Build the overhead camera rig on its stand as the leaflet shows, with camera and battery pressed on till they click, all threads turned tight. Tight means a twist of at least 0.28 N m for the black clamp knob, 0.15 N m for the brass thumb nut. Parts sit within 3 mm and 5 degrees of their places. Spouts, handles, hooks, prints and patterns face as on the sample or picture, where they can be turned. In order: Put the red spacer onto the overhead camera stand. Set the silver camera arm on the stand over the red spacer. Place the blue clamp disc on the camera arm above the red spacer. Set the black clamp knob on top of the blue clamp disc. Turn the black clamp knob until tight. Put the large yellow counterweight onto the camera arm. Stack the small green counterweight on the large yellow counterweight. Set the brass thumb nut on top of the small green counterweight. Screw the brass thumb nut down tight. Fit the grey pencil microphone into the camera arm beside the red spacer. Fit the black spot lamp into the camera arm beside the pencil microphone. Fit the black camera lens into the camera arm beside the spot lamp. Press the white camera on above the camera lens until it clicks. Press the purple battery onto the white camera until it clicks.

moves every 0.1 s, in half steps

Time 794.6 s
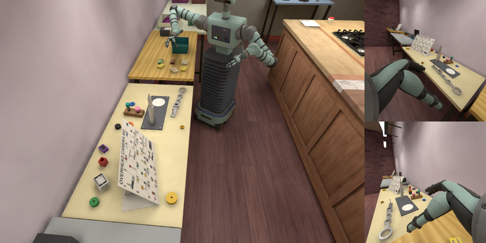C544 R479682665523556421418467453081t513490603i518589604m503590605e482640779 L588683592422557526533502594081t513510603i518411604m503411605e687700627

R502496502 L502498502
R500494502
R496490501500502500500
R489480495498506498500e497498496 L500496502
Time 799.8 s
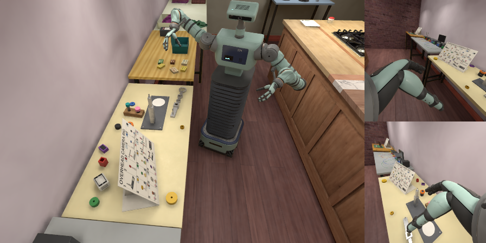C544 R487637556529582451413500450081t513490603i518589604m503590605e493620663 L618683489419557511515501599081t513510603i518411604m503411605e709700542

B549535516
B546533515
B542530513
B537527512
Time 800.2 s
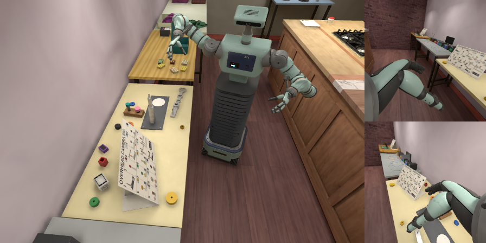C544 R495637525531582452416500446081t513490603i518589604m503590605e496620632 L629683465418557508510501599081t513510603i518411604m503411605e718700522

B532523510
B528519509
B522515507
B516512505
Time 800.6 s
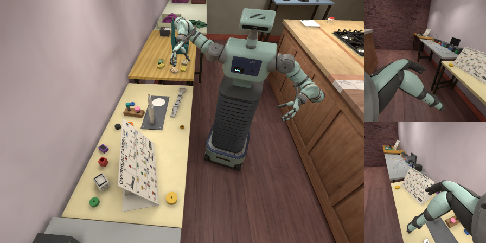C544 R500637507532582453417500444081t513490603i518589604m503590605e498620614 L636683450418557505508501600081t513510603i518411604m503411605e723700510

B510508503
B505503502
B504500501
B509498502
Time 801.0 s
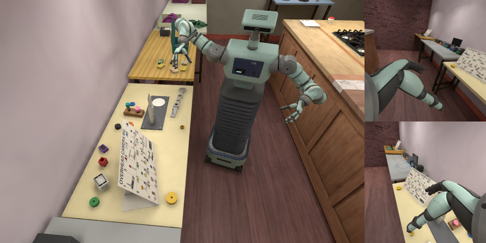C544 R502636503532582453418500443081t513490603i518589604m503590605e499620610 L638683447418557505507502600081t513510603i518411604m503411605e724700507

B516497504
B524497506
B531496508
B537495510
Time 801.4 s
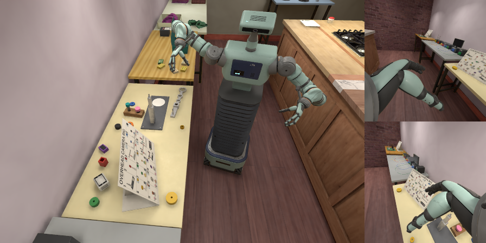C544 R498637493533582453419500442081t513490603i518589604m503590605e493620598 L635683439418557503505502600081t513510603i518411604m503411605e720700500

R500498498 B543495511
B549494512
B553493514
B558493515
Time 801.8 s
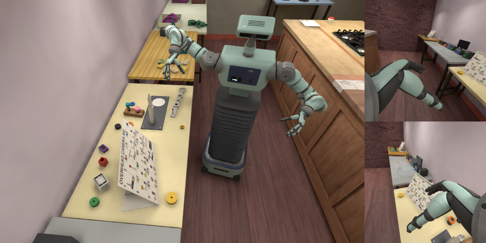C544 R491637469535582455421500439081t513490603i518589604m503590605e482620574 L631683421418557500501502600081t513510603i518411604m503411605e713700485

B562493516
B565492517
B567492518
B569492518
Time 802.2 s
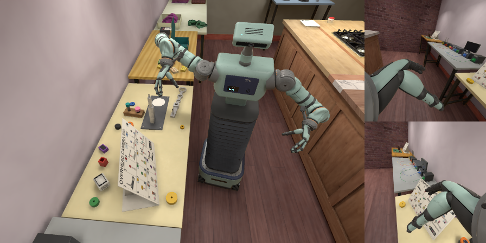C544 R483637437538582457424500435081t513490603i518589604m503590605e469620542 L625683396418557496496502600081t513510603i518411604m503411605e705700464

B570491518
B570491518
B569492518
B568492518
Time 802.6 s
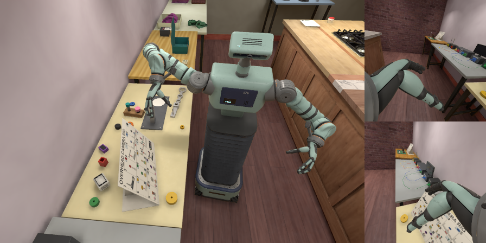C544 R477637401540582459428500431081t513490603i518589604m503590605e457620506 L621683368419558491490502600081t513510603i518411604m503411605e696700442

B566492517
B563492516
B560493515
B555494514
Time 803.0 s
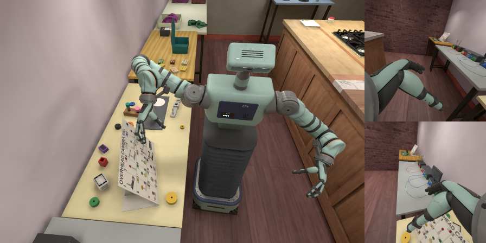C544 R473637369542582461432500427081t513490603i518589604m503590605e448620472 L618683343419558487485502599081t513510603i518411604m503411605e690700420

B550494513
B545494512
B539495511
B533496509
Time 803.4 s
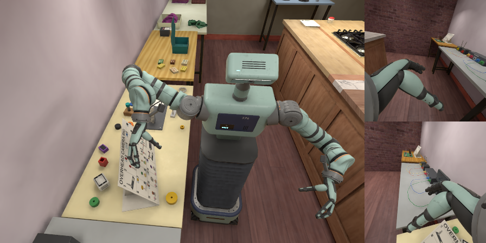C544 R471637345543582463434500425081t513490603i518589604m503590605e442620448 L618683325420558484482501598081t513510603i518411604m503411605e686700405

B526497507
B519497505
B512498503
hold
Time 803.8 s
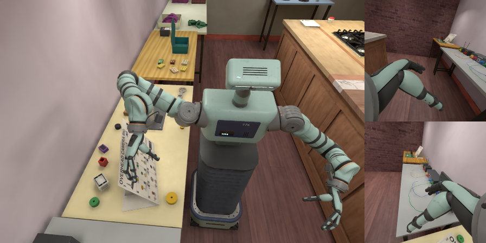C544 R471637335544582463436500423081t513490603i518589604m503590605e440620437 L617683317420557483480501598081t513510603i518411604m503411605e685700398

hold
hold
hold
hold
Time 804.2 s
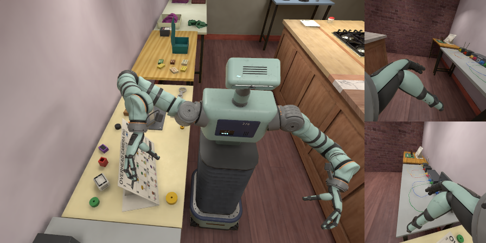C544 R471636336544582463436500423081t513490603i518589604m503590605e440620437 L618683318420557483480502598081t513510603i518411604m503411605e685700398

hold
hold
hold
hold
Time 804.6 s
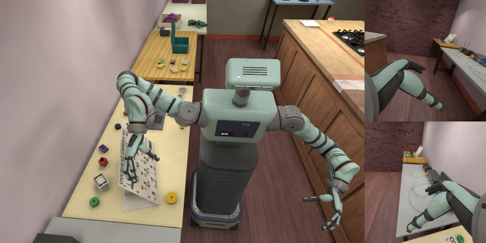C544 R471637335544582463436500423081t513490603i518589604m503590605e440620437 L617683317420557483480502598081t513510603i518411604m503411605e685700398

hold
hold
hold
hold
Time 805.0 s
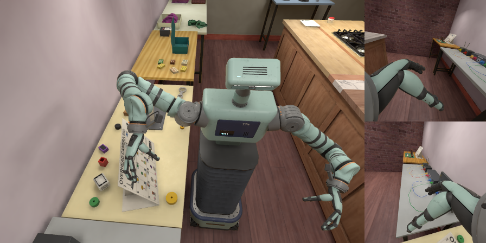C544 R471637335544582463436500423081t513490603i518589604m503590605e440620437 L617683317420557483480502598081t513510603i518411604m503411605e685700398

hold
R484496518504504501500t500504501i500496501m500496500
R464496535508508503500t500510501i500490501m500490500
R445496554513512504500t500511501i500488501m500488500
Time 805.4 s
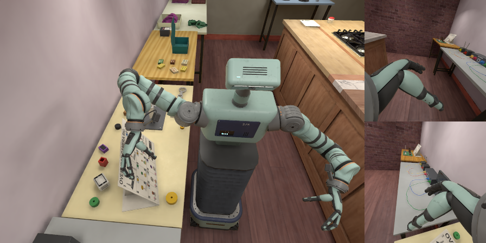C544 R467637338542584465433502425079t513494604i518584605m503586605e442619441 L617683317420557483480502598081t513510603i518411604m503411605e685700398

R428496568519516506500t500512500i500489500m500488500e529490555
R423496573521516505500t500505500i500498500m500499500e516506546
R421496573521516507500t501520499i500489500m500494500e504522534
R419498573521518507500t500502500i500499500m500499500e500524528
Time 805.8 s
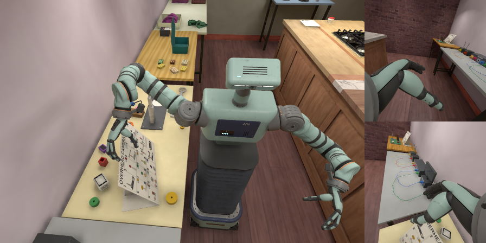C544 R450636354535589472425509435057t513506605i518574606m503577605e446620452 L618683318420557483480502598081t513510603i518411604m503411605e685700398

R419498573521518507500t500515499i500491500m500493500e501522524
R419496573521518507500t499493500i500503500m500499500e498522516
R421498573523518507500e500518512
R421498573523518507500t500491500m500501500
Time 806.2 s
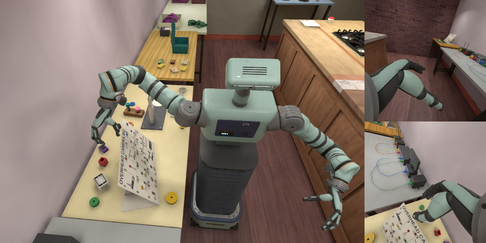C544 R432637370528594482416515447050t512510605i518572606m503573605e446625457 L617683318420557483480502598081t513510603i518411604m503411605e685700398

R421502573523518509500
R421512571523518509500
R424524568523520509500
R429544562525520509500
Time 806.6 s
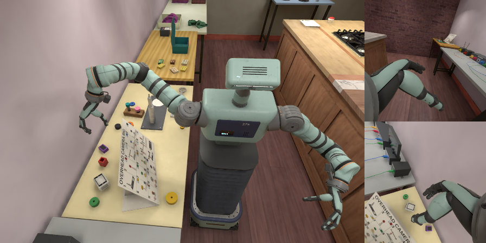C544 R414640385522598495409518462055t513505605i518573606m503573605e450623461 L617683318420557483480502598081t513510603i518411604m503411605e685700398

R437562555525520509500
R449578545523520509500e499508506
R460590535523520509500e496510503
R468596530523518509500e494506497
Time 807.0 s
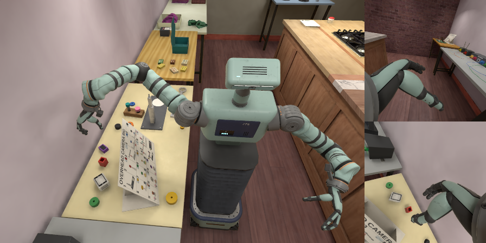C544 R402657396517598509404518480055t513505604i518573606m503573605e450624462 L617683317420557483480502598081t513510603i518411604m503411605e685700398

R471598526521518507500e491504491
R473598524519518508500e485502482
R473598524521516507500e482500474
R473598526521516507500e477500467
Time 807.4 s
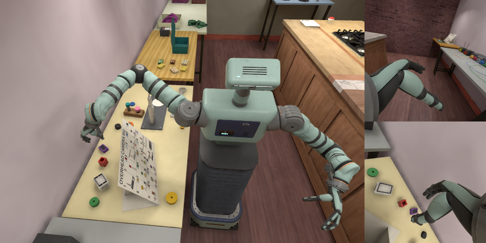C544 R396680401514596523401515495055t513505604i518573606m503573605e448625458 L617683317420557483480502598081t513510603i518411604m503411605e685700398

R471598526519518508500e472504459
R471598526519518508500e467508450
R473598526519516508500e464512440
R473598524519516508500e463518432
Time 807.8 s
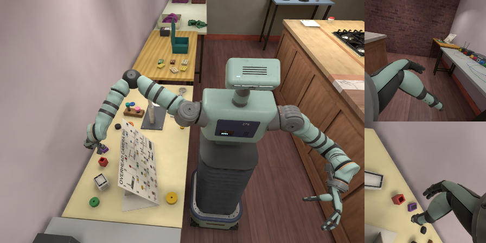C544 R389703407513592536401510511055t513505604i518573606m503573605e441626448 L617683317420557483480502598081t513510603i518411604m503411605e685700398

R471600524519516508500
R473598524519516508500
R475592522519516506500
R480572517513512506500
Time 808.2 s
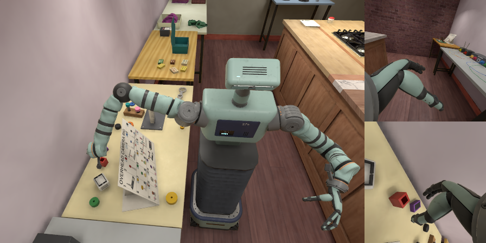C544 R383725413515586548403503524055t513505604i518573606m503573605e433634429 L617683317420557483480502598081t513510603i518411604m503411605e685700398

R487546512509508505500
R495520507
hold
hold
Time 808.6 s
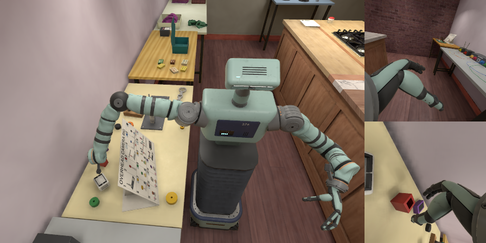C544 R381731415515585551404500528055t513505604i518573606m503573605e431638423 L617683317420558483480502598081t513510603i518411604m503411605e685700398

hold
hold
R500498500
R500508502
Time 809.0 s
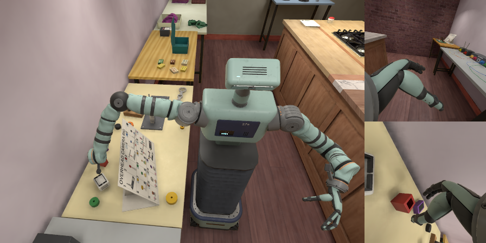C544 R381732414515585551404500528055t513505604i518573606m503573605e431638423 L617683317420557483480502598081t513510603i518411604m503411605e685700398

R502524502
R504534501t500504500i500497500m500497500
R502532502
R500528502t500505500m500495500
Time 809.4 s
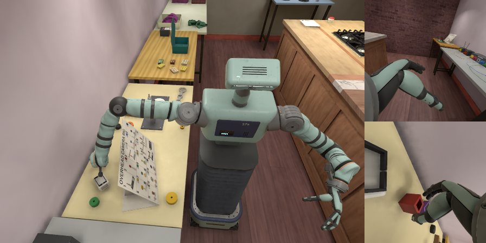C544 R381739414515585551404500527050t513508605i518571606m504571605e430642418 L617683317420557483480502598081t513510603i518411604m503411605e685700398

R502526502t500504500i500496500m500495500
R502516502
R502504502t500499500i500500499m500499500
Rt500504500i500498500m500498500
Rt500501500i500498500m500497500
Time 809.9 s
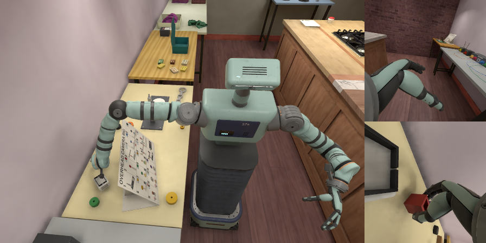C544 R381743414515585551404500528044t513511605i518568605m504567605e430644416 L617683317420557483480502598081t513510603i518411604m503411605e685700398

Rt500504500i500495500m500495500
Rt500504500i500495500m500495500
Rt500504500i500495500m500495500
Rt500504500i500495500m500495500
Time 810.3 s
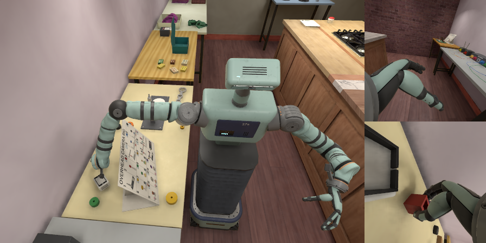C544 R381742414515585551404500527034t513515605i518563605m504561606e430644416 L617683317420557483480502598081t513510603i518411604m503411605e685700398

Rt500501500i500495500m500499500
Rt500499500i500494500
Rt500504499i500498499m500498499
Rt500510499i500496499m500496499
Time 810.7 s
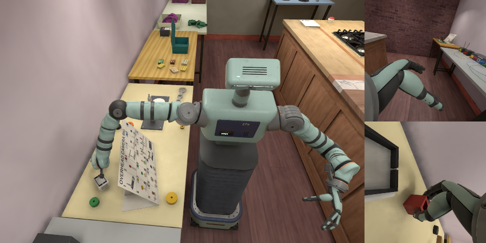C544 R381742414515585551404500527033t513514605i518559606m504560605e430644416 L617683317420557483480502598081t513510603i518411604m503411605e685700398

Rt501516497i500494498m500495498
Rt501514498
Ri500492498m500494498
Rm500494499
Rt501513497
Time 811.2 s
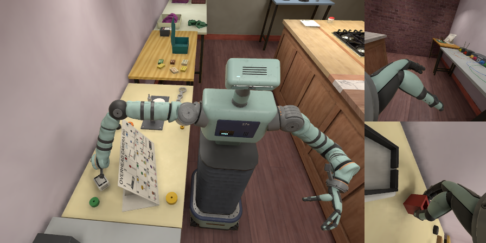C544 R381742414515585551404500527031t513516605i518559605m503559605e430644416 L617683317420557483480502598081t513510603i518411604m503411605e685700398

hold
hold
R500482502
R500462502
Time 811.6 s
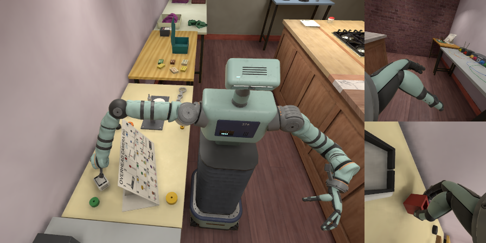C544 R381740414515585551404500527030t513516604i518559605m503559606e430643417 L617683317420558483480502598081t513510603i518411604m503411605e685700398

R502436502
R502414502
R503400504
R503394504
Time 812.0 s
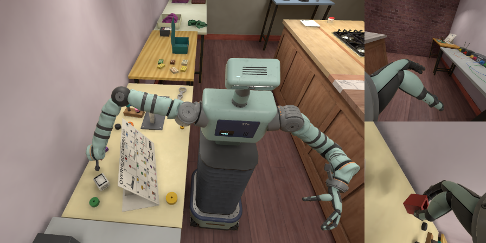C544 R381722414514585551404500527030t513516604i518559605m503559606e432634427 L617683318420557483480502598081t513510603i518411604m503411605e685700398

R500390502e520470560
R500390500e519480556
R502390502e518484548
R502390502
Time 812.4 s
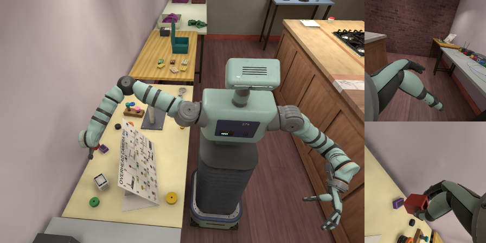C544 R381698414514585550404500527030t513516604i518559605m503559606e437629440 L617683317420557483480502598081t513510603i518411604m503411605e685700398

R500390502
R500390502
R502390502e510492517
R502390502e508494511
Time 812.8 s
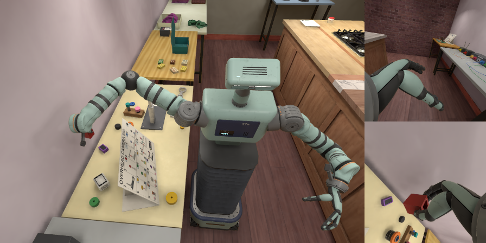C544 R381674414514585550404500527030t513516604i518559605m503559606e440626446 L617683317420557483480502598081t513510603i518411604m503411605e685700398

R500392502e504490501
R500398502e503488496
R502422502e501492492
R502448502
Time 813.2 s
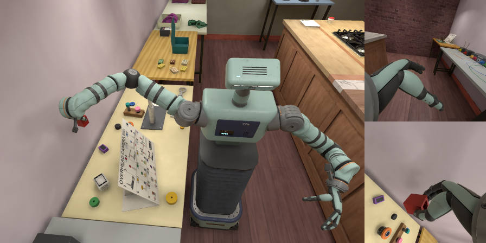C544 R381655415515585550404500527030t513516604i518559605m503559606e441623446 L617683318420557483480502598081t513510603i518411604m503411605e685700398

R500472500
hold
R502496502
hold
B500500499
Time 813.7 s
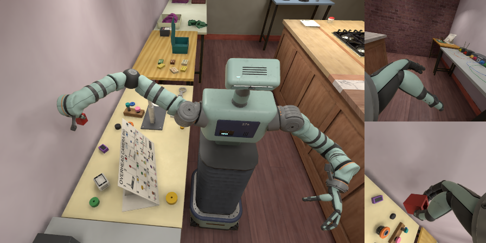C544 R381653414515585551404500527030t513516604i518559605m503559606e442623446 L617683317420557483480502598081t513510603i518411604m503411605e685700398

B497500493
B492500481
B487499468
B482499456
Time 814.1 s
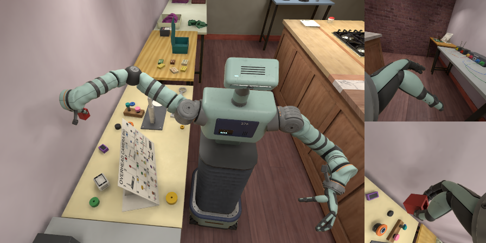C544 R381653427517585550406500533030t513516604i518559605m503559606e443623456 L611683317419557487486501599081t513510603i518411604m503411605e683700395

B477500445
B474500437
B472500431
B470500427
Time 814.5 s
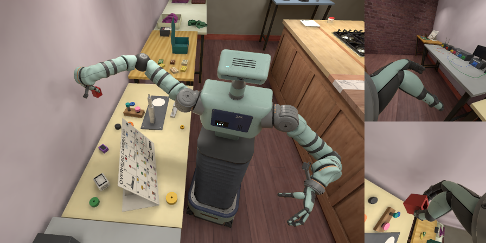C544 R384653474527585546413500550030t513516604i518559605m503559606e451623490 L590683323418558503504502600081t513510603i518411604m503411605e675700384

B470500427
B471500429
B473500433
B475499440
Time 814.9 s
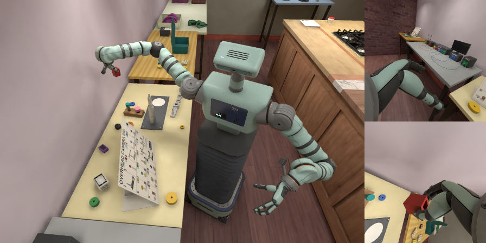C544 R399653525536585539426500568030t513516604i518559605m503559606e467623526 L567683333421558520526502597081t513510603i518411604m503411605e663700374

B479499449
B484500460
B489500472
B494500486
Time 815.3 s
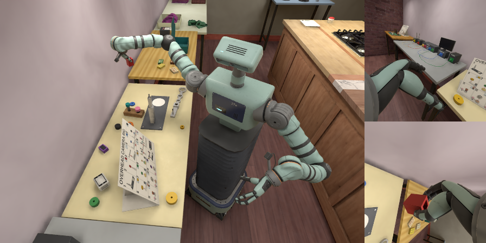C544 R413653553540585534436500576030t513516604i518559605m503559606e480623545 L555682341424557530538502592081t513510603i518411604m503411605e656700370

B498498493
B498494487
B496489474
B494484461
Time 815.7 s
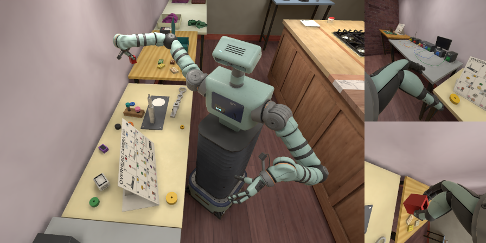C544 R416653562542585532439500579030t513516604i518559605m503559606e483623552 L548683343426557534543501590081t513510603i518411604m503411605e650700368

B492479449
B490475440
B489473433
B488472428
